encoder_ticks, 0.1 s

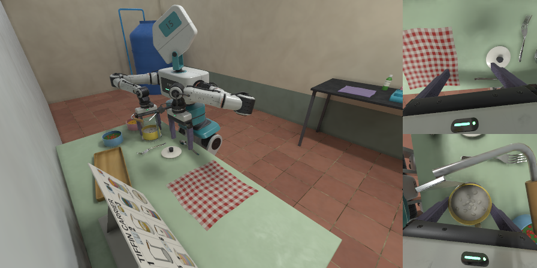R joints 93 28 -95 128 88 -81 20, 303 -48 49, 2 9 -100, 99 -17 0, 120. L joints 114 80 -96 126 104 -102 48, 330 340 153, 0 0 -100, 0 -100 0, 128. Torso joints 271. Base. Camera 791 1009 666, -57 -64 -51, -74 67 -2
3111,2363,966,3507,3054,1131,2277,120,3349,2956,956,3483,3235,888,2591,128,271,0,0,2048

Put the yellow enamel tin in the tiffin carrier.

3105,2363,961,3507,3045,1134,2278,105,3349,2956,956,3484,3234,888,2591,128,272,0,0,2048
